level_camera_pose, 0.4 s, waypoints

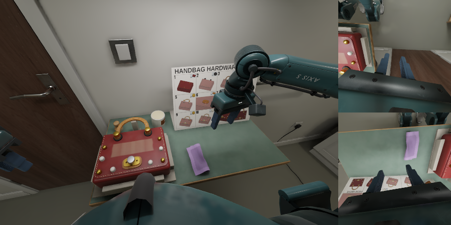R 188 309 280, 0 100 0, -94 0 -35, 60. L -393 309 129, -1 100 0, -100 -1 -1, 30. Base. Head -10 43. Camera 482, 0 68 73, 100 0 0
R547577320500600500406500465060 L402577282499600500400499499030 B500500500 E500500

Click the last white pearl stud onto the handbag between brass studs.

done
